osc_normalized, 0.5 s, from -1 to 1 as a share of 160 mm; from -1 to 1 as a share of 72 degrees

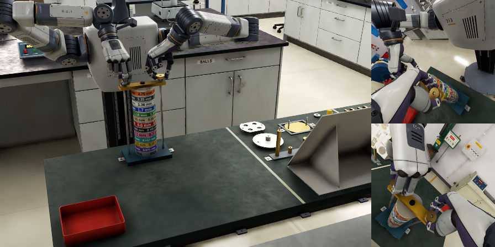R 410 -68 312, 0 0 -100, 98 19 0, 22, tips 14 28 124, 24 66 125, 6 65 125, -10 42 56, -22 42 51. L 408 65 311, 0 0 -100, 42 91 0, 22, tips 17 -27 125, 24 -64 125, 6 -65 125, -10 -42 56, -22 -42 51. Base. Camera 1772 -300 800, -85 29 -43, 32 95 -1

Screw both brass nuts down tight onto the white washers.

[-0.002, -0.001, -0.004, 0.005, 0.003, -0.365, 0.46, -0.021, -0.168, 0.051, 0.012, 0.097, 0.023, 0.001, 0.088, 0.025, 0.001, -0.002, 0.005, 0.000, 0.000, 0.000, 0.000, 0.003, -0.001, -0.007, -0.001, -0.364, 0.47, -0.002, 0.187, 0.062, 0.011, -0.085, 0.021, 0.004, -0.085, 0.029, 0.000, 0.000, 0.000, 0.000, 0.000, 0.000, 0.000, 0.000, 0.000]
